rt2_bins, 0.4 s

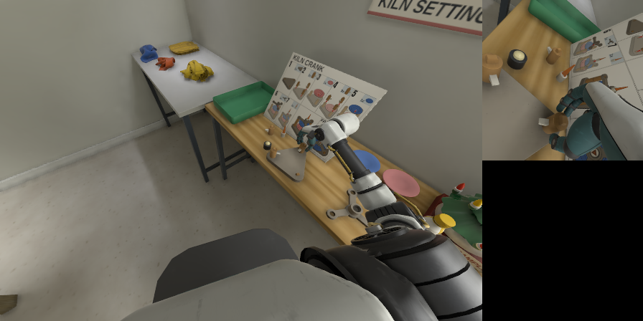R 478 -447 61, -1 0 -100, 100 7 -1, 37, tips 15 21 124, 24 73 125, 6 73 125, -10 43 59, -21 39 54. Base. Camera 63 -26 615, 59 -16 -79, -27 -96 0

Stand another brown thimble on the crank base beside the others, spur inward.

0 127 129 148 128 128 128 128 128 123 128 128 131 128 129 132 128 128 127 131 129 128 129 128 128 128
